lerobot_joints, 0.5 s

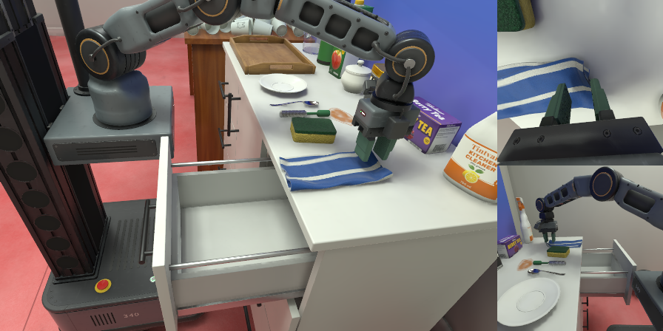R joints 32 55 50 0 74 58, 579 -324 837, 0 0 -100, 100 0 0, 32. Torso joints 369. Camera 219 -758 1158, 19 78 -60, 98 -19 7
{"j1.pos": 32.0, "j2.pos": 55.5, "j3.pos": 50.1, "j4.pos": 0.2, "j5.pos": 74.3, "j6.pos": 57.8, "grip.pos": 34, "t1.pos": 369.1}

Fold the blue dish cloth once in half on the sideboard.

{"j1.pos": 33.9, "j2.pos": 41.7, "j3.pos": 68.2, "j4.pos": 0.2, "j5.pos": 70.0, "j6.pos": 55.9, "grip.pos": 19, "t1.pos": 369.1}
